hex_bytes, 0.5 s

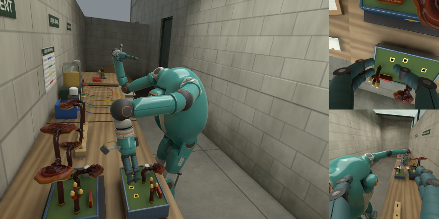R -258 128 1474, 54 7 -84, -84 -2 -55, 126, tips 0 -75 146, 12 74 147, -12 74 147. L -78 445 583, 17 98 -9, -43 15 89, 37, tips 0 28 145, 12 -27 147, -12 -27 147. Base. Camera 616, 3 31 95, 100 -10 0

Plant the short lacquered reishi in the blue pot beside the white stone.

800800800800800800000800800800800800800800800800903A225567DD9833BBB33800800800800800800800800800800800800
